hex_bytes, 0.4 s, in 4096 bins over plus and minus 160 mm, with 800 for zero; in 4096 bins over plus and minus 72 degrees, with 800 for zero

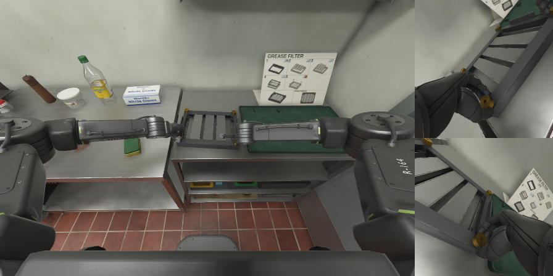R 142 521 408, 1 100 3, 27 -3 96, 22, tips 8 21 104, 21 56 105, 5 55 105, -8 36 47, -18 35 43. L -136 521 426, 1 100 4, -33 4 -94, 23, tips 12 -20 104, 21 -55 105, 5 -57 105, -9 -36 47, -18 -35 43. Base. Head 0 50. Camera 574, 0 77 63, 100 0 0

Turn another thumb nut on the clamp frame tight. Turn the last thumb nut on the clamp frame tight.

8048017F880080080080882579380080387A80180088A7FE8067FB81F7FC7F381A8018007FB8008008007BD80B8848027F777480280178D8028048058237FB81A832800800800800800
